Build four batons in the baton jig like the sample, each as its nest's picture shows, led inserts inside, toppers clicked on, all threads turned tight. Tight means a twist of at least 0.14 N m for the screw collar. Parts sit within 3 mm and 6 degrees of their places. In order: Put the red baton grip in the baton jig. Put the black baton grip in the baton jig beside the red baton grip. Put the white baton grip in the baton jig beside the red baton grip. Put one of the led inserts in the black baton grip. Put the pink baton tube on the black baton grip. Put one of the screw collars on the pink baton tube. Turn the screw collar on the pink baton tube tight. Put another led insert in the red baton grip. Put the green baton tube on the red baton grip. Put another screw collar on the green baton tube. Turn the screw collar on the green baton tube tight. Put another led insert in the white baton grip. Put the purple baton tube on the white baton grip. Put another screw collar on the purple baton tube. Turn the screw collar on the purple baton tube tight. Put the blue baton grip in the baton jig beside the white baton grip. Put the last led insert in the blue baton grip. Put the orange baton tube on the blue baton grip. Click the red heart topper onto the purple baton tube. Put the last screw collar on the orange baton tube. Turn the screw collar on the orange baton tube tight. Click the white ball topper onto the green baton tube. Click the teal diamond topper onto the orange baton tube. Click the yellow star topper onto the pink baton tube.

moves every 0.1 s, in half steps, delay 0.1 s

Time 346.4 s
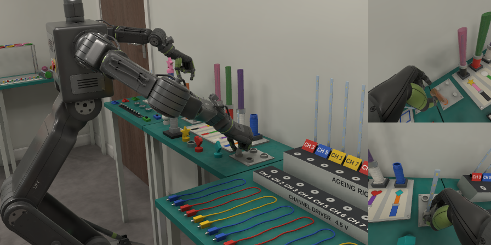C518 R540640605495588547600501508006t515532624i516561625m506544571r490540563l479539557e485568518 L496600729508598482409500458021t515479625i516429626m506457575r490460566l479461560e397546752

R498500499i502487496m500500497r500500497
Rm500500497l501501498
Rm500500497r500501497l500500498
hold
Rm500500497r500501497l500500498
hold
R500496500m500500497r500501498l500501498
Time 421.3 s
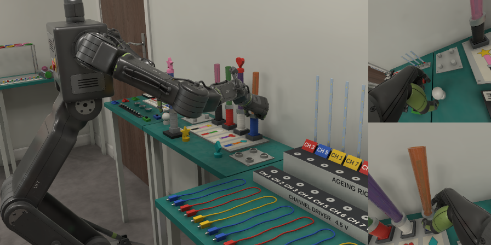C518 R560622646495574567600501507020t515522624i515570626m507543574r490540566l478539560e499577546 L472630717500600501442501418034t515486624i515420625m506457574r490460566l478461559e409555749

R490498500500560500500t501511498i501489497m500500497r500500497l501500497e485546536
R492496502501562498500t502515497i502487496e487542550
R493496503501560498500m500500497r500500497l501500497
R493496503500560500500m500500497r500500497l501501497
R493498503500572500500m500500497r500500497
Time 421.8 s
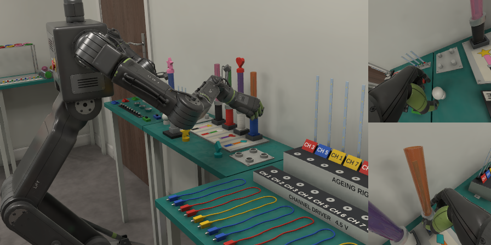C518 R559622646528575561591501458018t515523624i516568625m507543571r491540563l479539557e495589556 L472630717500600501442501418034t515486624i515420625m506457574r490460566l478461559e410554749

R494498505500590500500i501488497m500500497e492520634
R493498507498576499500t500506499i500494499m500500499e493504619
R494494505498540499500t499500500i500501500m500500502r500500502l500499501
R499496497500490500500t500498500i500502500
R505498489500440500500t501497500i501502500r500500501
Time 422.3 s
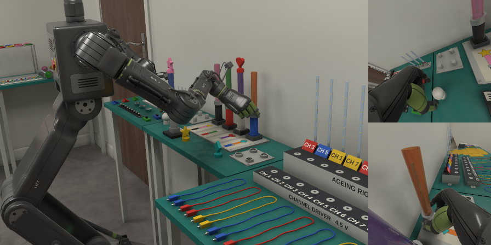C518 R559622647557575534551500414019t514523624i515569625m507543568r491540561l479539555e493593581 L472630717500600501442501418034t515486624i515420625m506457574r490460566l478461559e410554749

R507500486500408500500t501498500e514482364
R507500490500394500500i500501500l500500501e515458362
R506498495500400500500r500500501e515444391
R504494498502416501500
R504496498502428501500t500503500i499498500m499500505r499501504l500500504
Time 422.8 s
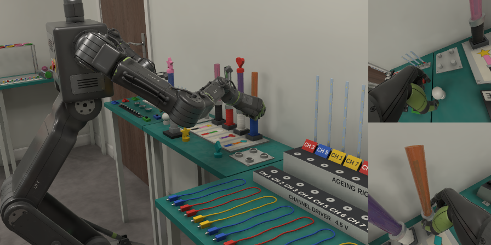C518 R559623646513575565598501480023t515520624i516572625m507543570r491539562l479539556e496586552 L472630716500600501442501418034t515486624i515420625m506457574r490460566l478461559e410555749

R504494498503452499500t500505500i499497500
R505492496502478497500
R496496499500512500500t500502500i500498500
R491498499500544500500t500507499i501492499m500501498r500500498l500501498
R490498500500560500500t501512498i502486497m500500497r500500497l501500497e483550532
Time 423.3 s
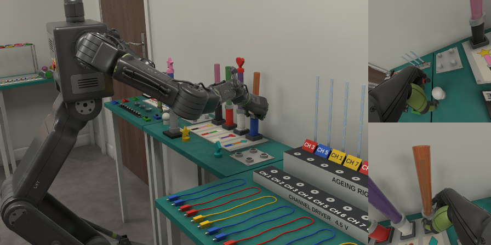C518 R559623646500575566600501499019t515523624i515571625m506543574r490540566l479539560e498579546 L472630716500600501442501418034t515486624i515420625m506457574r490460566l478461559e409555749

R493496500501562498500t502512497m500500497r500500497l501500497e488542545
R493496503501562498500t502515497i502485497m500500497r500500497l501501497
R493496503501560498500m500500497r500500497l501500497
R492498504500566500500m500500497r500500497l500500498e496528587
R494498505500584500500t502513497i501487496m500500497r500500497l500500498e493520622
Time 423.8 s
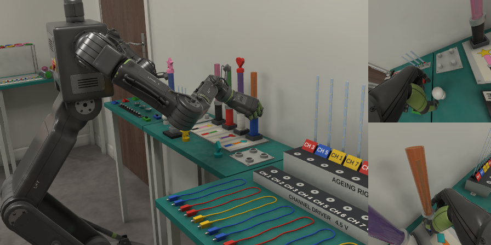C518 R559622646536575556584501445017t515524624i516569626m506543569r490540561l479539555e494590559 L472630717500600501442501418034t515486624i515420625m506457574r490460566l478461559e410555749

R493498507498584499500t501508499i500492498m500500499r500500499e490510630
R491496506498552499500t500501500i500499500m500500501r500500501l500500501
R496496499500506500500t500498500i501502500m500500502
R504498491500454500500t501497500i501504500
R509500487500416500500t500496500i500504500e512486374
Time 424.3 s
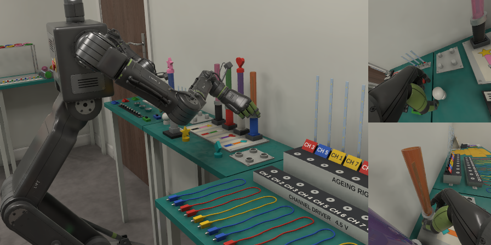C518 R559622647554575538557500418020t514522624i516571626m506543568r490540561l478540555e493593579 L471630717500600501442501418034t515486624i515420625m506457574r490460566l478461559e410555749

R508500489500398500500t500497500i500503500e514466361
R506498495500396500500i500502500r500500501e513448380
R504496498502410501500
R504496498502424501500t500501500m500500502r500500502l501500501
R504494498503444499500t500506500i499494500m500500506r500500505l500500505
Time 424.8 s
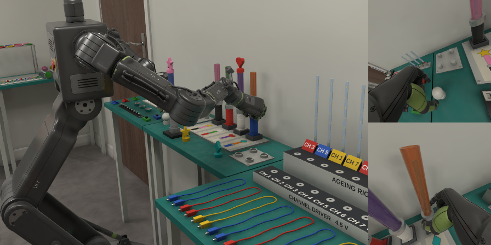C518 R559623646511575565598501482025t515519624i516575626m506543569r490540562l478540555e496584550 L472630716500600501442501418034t515486624i515420625m506457574r490460566l478461559e410554749

R504490498503470499500m500500505r500500504
R498496499500502500500t500502500i499497500l500500503
R493500500498534499500t501505499i501494499
R490498500500554500500t501510498i501489497m500500497r500500497l501500497e482548526
R493496500501560498500t502515497i502485496e487544540
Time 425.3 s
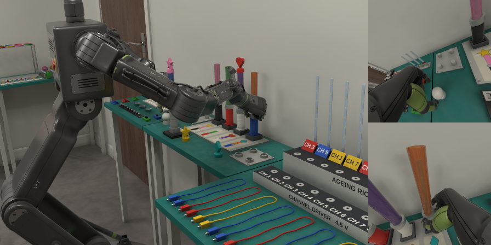C518 R559623646505575566600501492018t515524624i515570626m506543574r490540566l479539560e497581547 L472630716500600501442501418034t515486624i515420625m506457574r490460566l478461559e410554749

R494496501501560498500m500500497r500500497
R493496503501560498500t502515497m500500497r500500497l501500498
R493496503500562500500m500500497r500500497l500500498
R494498505500576500500m500500497r500500497l500500498e494524608
R493498507500590500500t501512497i501489497e491512635
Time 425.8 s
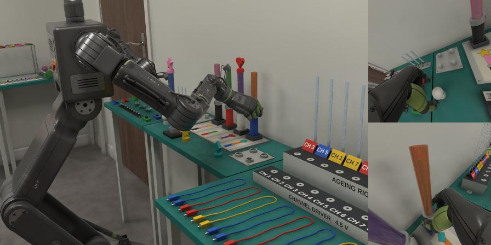C518 R559623646536575556583501444017t515525624i516569625m506543569r490540561l479540556e494592561 L472630717500600501442501418034t515486624i515420625m506457574r490460566l478461559e410555749

R491496506498566499500t500504499i500496499m500500501r500500501
R493496503498530499500t501499500i500501500l500500501
R498498496498510499500t502497500i500503500
Rt501496500i500504500
hold
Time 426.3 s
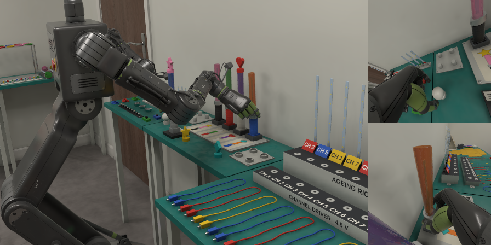C518 R559622646558575533549500413020t514522624i516572625m506543569r491540561l479540555e492593581 L471630717500600501442501418034t515486624i515420625m506457574r490460566l478461559e410555749

Rt500497500i500501500m500500501r500500501l501500501
hold
Rm500500502r500500502l500500502
Rm500500503
Rm500500503r500500502l500500502
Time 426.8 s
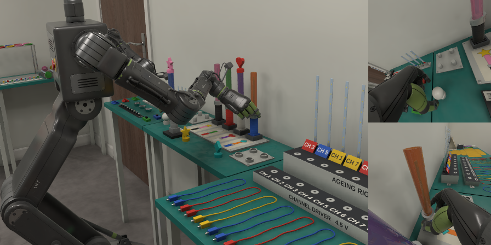C518 R559622646558575533549500413024t514519624i516574625m506543571r491540563l479539557e492593582 L471630717500600501442501418034t515486624i515420625m506457574r490460566l478461559e410555749

Ri500501500m500500503l500500502
Rr500500502
hold
R499498497502490501500t501499500i500502500r499501501
R505498493502452501500
R507498490500414500500e514488371
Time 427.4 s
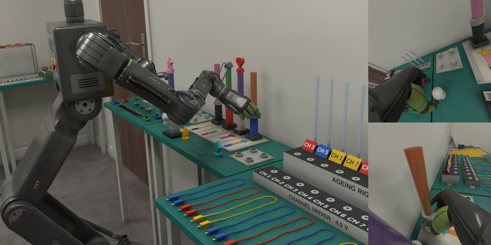C518 R559622646557575535552500415025t515519624i516575625m506543574r490540566l479539559e492593580 L471630717500600501442501418034t515486624i515420625m506457574r490460566l478461559e410554749

R508498489500396500500e516466355
R507498490500394500500e516446375
R506494495502408501500
R507494497502426501500
R504492501503442499500t500505500i500495500
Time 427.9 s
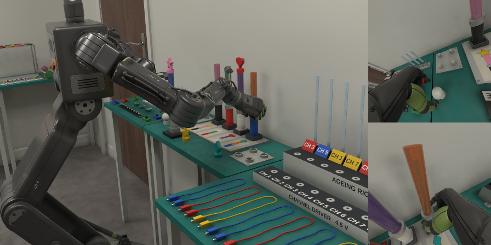C518 R559623646515575564597501476027t515518624i516576625m506543574r490540566l478539559e496584550 L472630716500600501442501418034t515486624i515420625m506457574r490460566l478461559e409555749

R504492498504468498500
R502494497501490498500t500505500
Rt500504500i500495500
hold
Rt499500500i500499500
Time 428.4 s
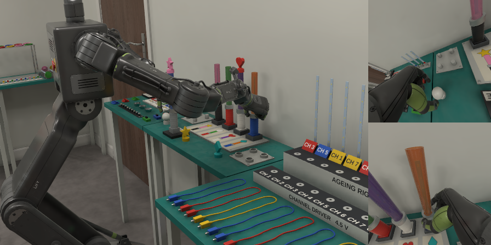C518 R560622646493574566600501510020t516523624i516572625m506543574r490540566l478539559e499577546 L472630716500600501442501418034t515486624i515420625m506457574r490460566l478461559e409555749

Rt500508498i500493498m500500499r500500499l500500499
Rt501515496i501486496m500500497r500500497l501500497
R497498498500506500500t502519495i502483495
R494498498500522500500t501517496m500500497r500500497
R493498500500538500500t501518495i502482495m500500497r500500497l501500498
R492498502500552500500m500500497l500500498e485542529
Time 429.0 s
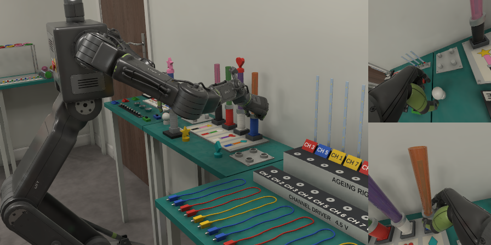C518 R559622646498575567600501502016t515525624i515569625m506543571r490540563l479540557e498579546 L472630716500600501442501418034t515486624i515420625m506457574r490460566l478461559e409555749

R493498500500554500500t504517496m500500497r500500497l500500498
R496498499501532498500m500500497l500500498
Rm500500497r500501497l500501498
R501500496500502500500
Rt506517496m500501497r500501498l500501498
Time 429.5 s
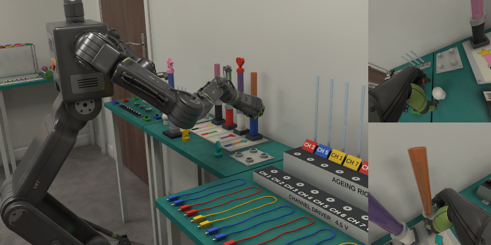C518 R559622646519574564596501471016t512526624i515570625m506543566r490540559l478540553e495587552 L471630717500600501442501418034t515486624i515420625m506457574r490460566l478461559e409555749

R499498497t504511498i502488498m500500499l500500499
Rt500503500i500497500m500500501r500500501l500500501
Rt500499500i500502500
Rt499497500i499504500
Rt500496500i500505500
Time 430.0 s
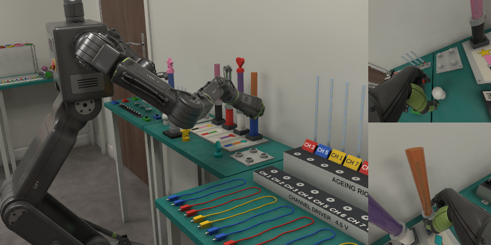C518 R559622646519575564596501471018t512524624i515571626m506544565r490541558l478541553e495587552 L471630717500600501442501418034t515486624i515420625m506457574r490460566l478461559e410555749

Ri500503500
hold
Rt501498500m500500502r500499501l500499501
Ri500501500m500500505r500500503l500500502
Rt502498500m500500506r500500504l500500503
Rm500500505r500499503l500501503
